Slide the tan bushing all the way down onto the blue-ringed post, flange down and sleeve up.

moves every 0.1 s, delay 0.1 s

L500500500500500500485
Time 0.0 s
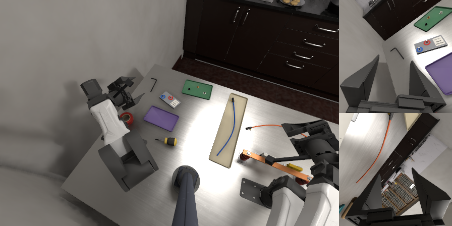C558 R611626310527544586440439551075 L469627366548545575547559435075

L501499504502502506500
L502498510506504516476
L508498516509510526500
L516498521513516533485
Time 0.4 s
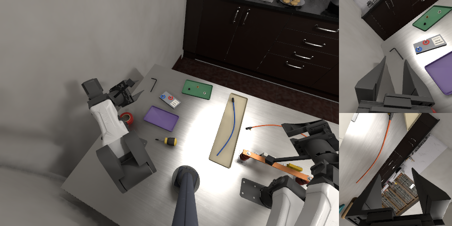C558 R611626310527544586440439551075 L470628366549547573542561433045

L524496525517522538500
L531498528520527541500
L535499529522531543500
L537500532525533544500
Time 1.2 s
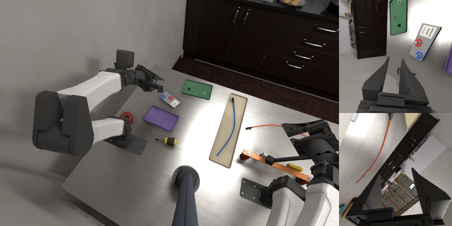C558 R611626310527544586440439551075 L495630374555565553454576454030

L536514521527542541500
L536514520528544540500
L536514521529545539500
L537514521530546538500
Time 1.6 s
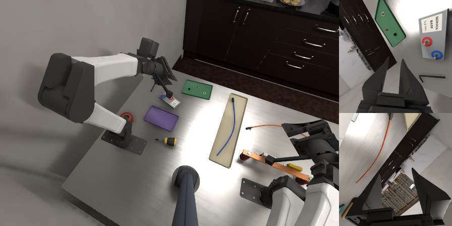C558 R611626310527544586440439551075 L507633378553571547423563490030

L541514522532546536500
L547513524535546534500
L549514524534544530500
L550515523532540526500
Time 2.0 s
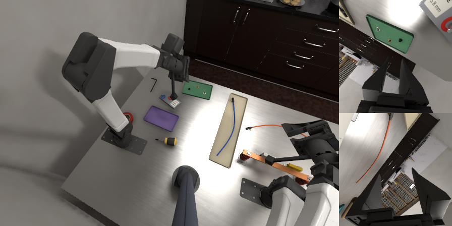C558 R611626310527544586440439551075 L523637382550575544416530546030

L545514524526531519500
L539515522518519512500
L529514521
L522512519
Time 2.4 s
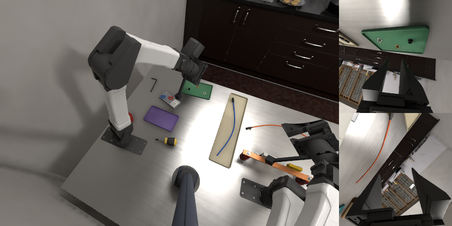C558 R611626310527544586440439551075 L535643385550575543431505572030

L515508515
hold
hold
hold
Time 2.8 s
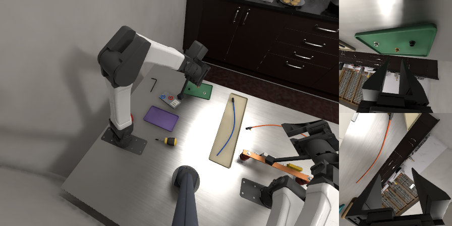C558 R611626310527544586440439551075 L538646387549575544432502573030

hold
hold
L508499508504501500492
L509507509505502502500
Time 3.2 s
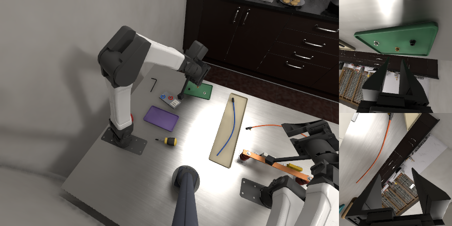C558 R611626310527544586440439551075 L538646388549575544432502573026

L511515510506502503500
L510521509506503504500
L509521507505503504500
L507515507505502503500
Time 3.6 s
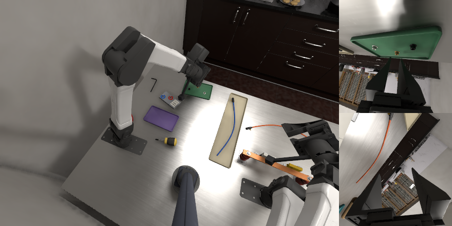C558 R611626310527544586440439551075 L539650388548576544433499574022

hold
hold
hold
hold
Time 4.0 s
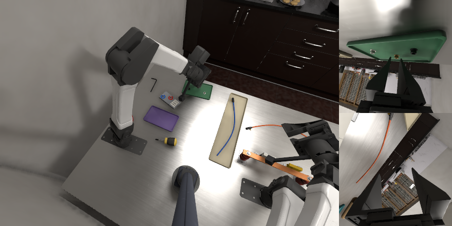C558 R611626310527544586440439551075 L540651389548575545434497575022

hold
hold
L497512498499501504500
L494516494497501506500
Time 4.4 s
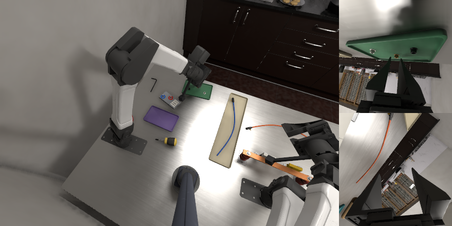C558 R611626310527544586440439551075 L540651389548575546434497575022

L497508497499501504500
L501498501501500501500
L502495503502500500500
hold
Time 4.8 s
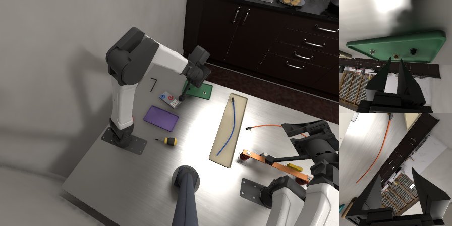C558 R611626310527544586440439551075 L540652389548575545434497575022

hold
L503495503502501500489
L503495503502500499485
hold
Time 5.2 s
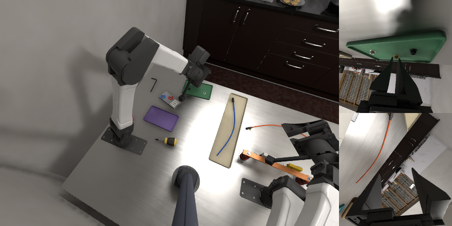C558 R611626310527544586440439551075 L540652389548575546434497575008

hold
hold
hold
hold
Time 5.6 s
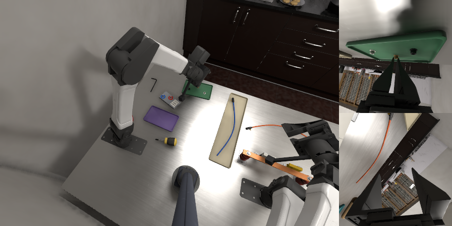C558 R611626310527544586440439551075 L540652389548575546434497575008

L499483503502499499500
L493473503502497499500
L479469498502494500500
L463465491502492500500
